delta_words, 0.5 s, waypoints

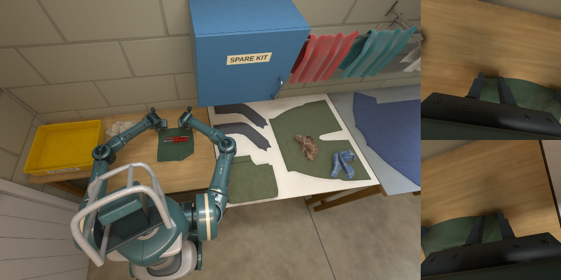R -121 1050 685, -4 94 34, 100 1 9, 32. L -300 1050 674, -4 94 33, 100 1 10, 31. Base. Camera 1080, 2 87 49, 100 -2 0

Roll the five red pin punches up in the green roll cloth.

R right 1 down 15 away 6 tipaway 0 close 7 L down 15 away 4 tipaway 0 close 7
